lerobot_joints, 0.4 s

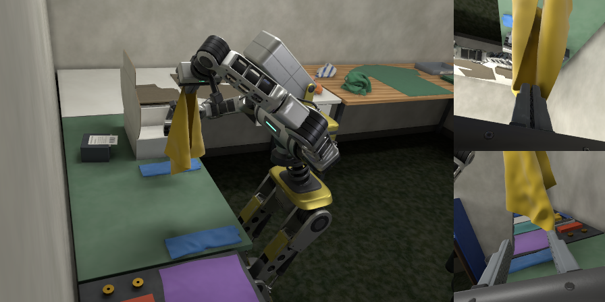R joints 27 57 -29 115 -38 45 -72, 408 -102 230, 15 99 3, 99 -15 0, 49. L joints 136 29 -103 59 -23 91 -47, 456 83 499, -1 -71 -71, 100 -1 0, 2. Torso joints 356. Base. Camera 790 1038 895, -38 -78 -50, -92 38 11
{"right_j1.pos": 26.6, "right_j2.pos": 56.8, "right_j3.pos": -28.8, "right_j4.pos": 115.1, "right_j5.pos": -37.7, "right_j6.pos": 44.7, "right_j7.pos": -72.4, "right_grip.pos": 44, "left_j1.pos": 135.7, "left_j2.pos": 29.2, "left_j3.pos": -102.6, "left_j4.pos": 59.1, "left_j5.pos": -23.4, "left_j6.pos": 90.6, "left_j7.pos": -47.4, "left_grip.pos": 2, "t1.pos": 355.8, "forward.pos": 0.0, "left.pos": 0.0, "turn_left.pos": 0.0}

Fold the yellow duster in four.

{"right_j1.pos": 26.6, "right_j2.pos": 56.8, "right_j3.pos": -28.8, "right_j4.pos": 115.1, "right_j5.pos": -37.7, "right_j6.pos": 44.7, "right_j7.pos": -72.4, "right_grip.pos": 44, "left_j1.pos": 135.8, "left_j2.pos": 29.3, "left_j3.pos": -102.7, "left_j4.pos": 59.2, "left_j5.pos": -23.4, "left_j6.pos": 90.5, "left_j7.pos": -47.3, "left_grip.pos": 3, "t1.pos": 355.8, "forward.pos": 0.0, "left.pos": 0.0, "turn_left.pos": 0.0}
